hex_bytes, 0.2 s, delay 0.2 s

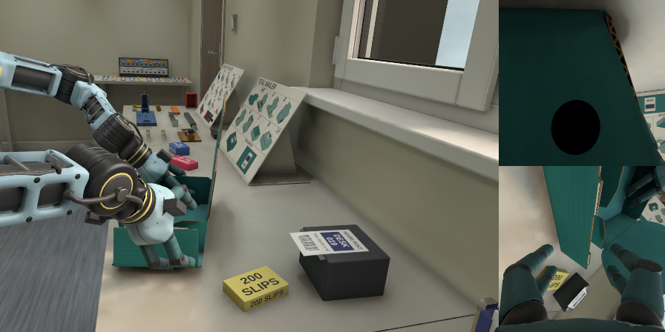R -97 308 566, 31 66 68, -8 -70 71, 80, tips 19 -48 131, 19 48 131, -19 48 131, -19 -48 131. L -134 371 870, 70 70 16, -12 -10 99, 5, tips 18 14 131, 19 -8 125, -19 -7 129, -19 15 131. Base. Camera 397, 2 31 95, 100 -6 0

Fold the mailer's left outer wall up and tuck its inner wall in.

80380580080080080048F8008008008008008008008008008008008008147D880B800800800E96800800800800800800800800800800800800800800800
